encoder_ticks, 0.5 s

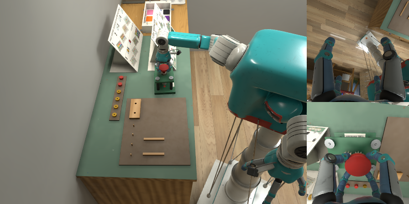R joints -55 18 68 97 56 -93 -56, -175 -647 157, -1 -1 -100, 97 -25 -1, 52, tips 0 -32 122, 33 0 122, 0 33 122, -32 0 122. L joints 106 25 -65 79 -74 102 -11, 419 -4 506, 0 0 -100, 0 -100 0, 126, tips 0 73 123, 73 0 123, 0 -73 123, -73 0 123. Torso joints 663. Base. Camera 782 -120 1165, -53 -35 -77, -48 87 -6
1427,2254,2824,3151,2686,986,1406,52,0,-32,122,33,0,122,0,33,122,-32,0,122,3251,2335,1307,2949,1202,3208,1924,126,0,73,123,73,0,123,0,-73,123,-73,0,123,663,0,0,2048

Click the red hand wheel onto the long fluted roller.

1419,2254,2828,3163,2698,975,1414,37,0,-5,110,-5,0,102,0,-5,103,6,0,102,3251,2336,1308,2950,1203,3209,1923,126,0,73,123,73,0,123,0,-73,123,-73,0,123,663,0,0,2048
